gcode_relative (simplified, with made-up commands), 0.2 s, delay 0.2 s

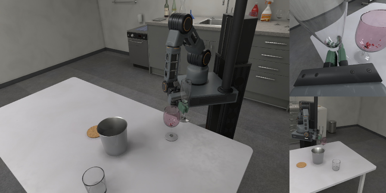R 248 355 872, -20 95 -23, 98 21 1, 7. Camera 501 1118 1433, -6 -85 -52, -99 11 -6

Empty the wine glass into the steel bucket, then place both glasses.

G91 G1 X52.9 Y-15.5 Z-1.0 A0.1 B0.1 C-3.9 S0.0
